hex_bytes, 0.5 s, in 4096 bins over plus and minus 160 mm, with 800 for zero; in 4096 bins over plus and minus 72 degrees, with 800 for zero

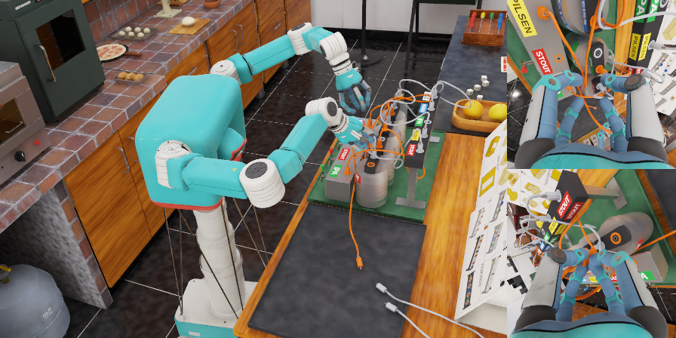R 241 878 1276, 62 73 28, -77 51 37, 5, tips 0 -14 123, 5 0 118, 0 4 118, -14 0 123. L 252 856 1449, 35 89 -30, 92 -27 28, 35, tips 0 25 123, 24 0 123, 0 -24 123, -25 0 123. Base. Camera 1138, -7 59 80, 99 11 0

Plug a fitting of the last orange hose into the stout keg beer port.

8508CA9AF7F47FA84BFFF800800800800800800800800800800800800800800800800800800B7B800800800800800800800800800800800800800800800
